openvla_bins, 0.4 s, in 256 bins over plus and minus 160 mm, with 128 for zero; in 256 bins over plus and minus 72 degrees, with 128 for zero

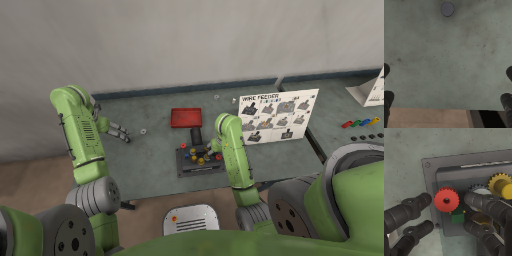R 127 125 741, 0 53 85, -100 4 -3, 36, tips 18 -26 146, 18 26 146, -18 26 147, -18 -26 147. L -369 46 676, 0 53 85, 99 -12 7, 126, tips 18 74 147, 18 -74 147, -18 -74 147, -18 74 147. Base. Head -8 58. Camera 819, 0 -53 -85

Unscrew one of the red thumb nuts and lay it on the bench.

136 130 127 128 160 179 73 128 128 128 128 128 128 128 128 128 128 128 128 128 128 128 128 128 128 255 128 128 128 128 128 128 128 128 128 128 128 128 128 128 128 128 128
